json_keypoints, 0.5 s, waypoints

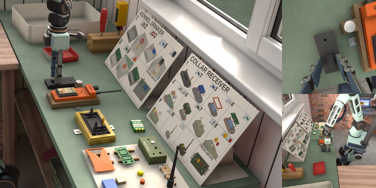R 307 253 862, 0 0 -100, 34 -94 0, 40. Base. Camera 415 -1330 1697, 12 87 -49, 99 -7 13
{"arm": {"points": [306.9, 252.5, 982.4, 297.0, 281.0, 862.4, 317.7, 224.6, 862.3]}, "base": [0.0, 0.0, 0.000]}

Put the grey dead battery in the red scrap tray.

{"arm": {"points": [318.4, 223.1, 1038.3, 308.5, 251.7, 918.4, 329.2, 195.4, 918.3]}, "base": [-0.1, 0.0, 0.000]}
